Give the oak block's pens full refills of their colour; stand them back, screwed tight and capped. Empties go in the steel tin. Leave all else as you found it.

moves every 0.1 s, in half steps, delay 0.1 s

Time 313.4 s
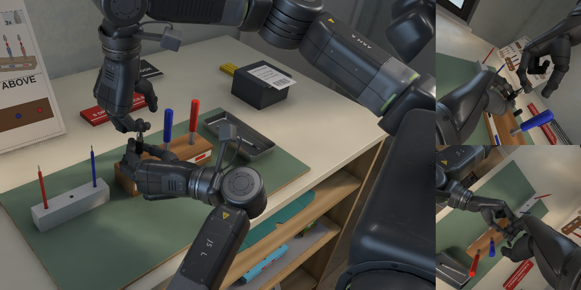C536 R479603405533577555461564434018t515530625i524563625m506563626r490540566l479539559e539559429 L477620401453521586588500548008t516465624i524442625m505442624r490457556l478459551e494644308

R498498499500386500500
R500498498500386500500
R500500498498386500500e516508521
R499500496500386500500
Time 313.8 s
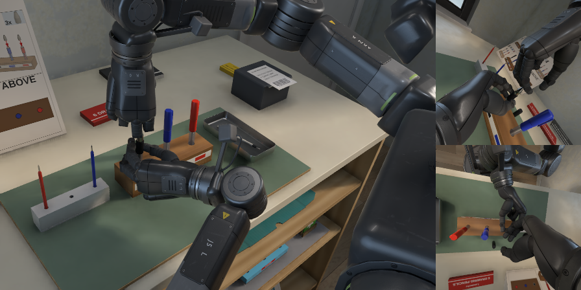C536 R477603406483577562521564426018t515530625i524563625m506562625r490540566l479539559e540561432 L477620401453521586588500548008t516465624i524442625m505442624r490457556l478459551e494644308

R499500496500386500500
R501506496500386498500m500502500
R501514496500388498500e521520526
R501518498500424500500 Lt500482494i498509497m500506498
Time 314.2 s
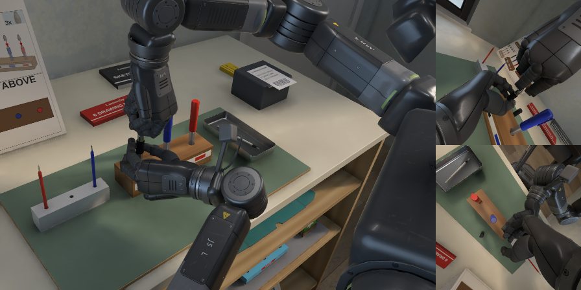C536 R475604404443577530568564464017t515530625i524563625m506560624r490540566l479539559e544564437 L478620401454521586588500548009t516465624i524442625m505442624r490457556l478459551e494644308

R500518498500472500500m501505502
R500512500500534500500
R500506500502582500500m501505502
R500504502501610498500i500502501e477488475
